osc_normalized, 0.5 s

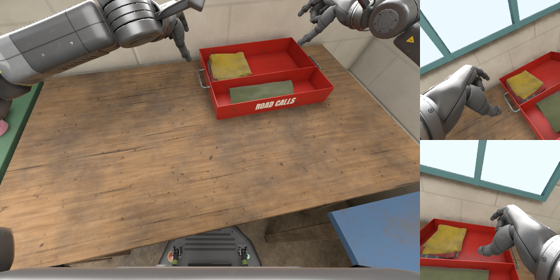R 671 -270 1030, 40 44 -80, 91 -7 42, 52, tips 15 1 125, 15 93 126, 6 43 74, -10 40 66, -21 39 59. L 590 62 1030, 37 -28 -89, -93 -10 -35, 53, tips 15 0 125, 15 -93 126, 7 -44 75, -10 -40 66, -21 -39 59. Base. Head 0 52. Camera 122 -1 1291, 52 0 -85, 0 -100 0

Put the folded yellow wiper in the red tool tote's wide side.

[-0.035, -0.035, 0.019, -0.014, 0.007, -0.009, -0.12, 0.000, 0.000, 0.000, 0.000, 0.000, 0.000, 0.000, 0.000, 0.000, 0.000, 0.000, 0.000, 0.000, 0.000, 0.000, -0.056, 0.027, 0.019, 0.007, -0.001, 0.000, -0.13, 0.000, 0.000, 0.000, 0.000, 0.000, 0.000, 0.000, 0.000, 0.000, 0.000, 0.000, 0.000, 0.000, 0.000, 0.000, 0.000, 0.000, 0.000, 0.000, 0.000]
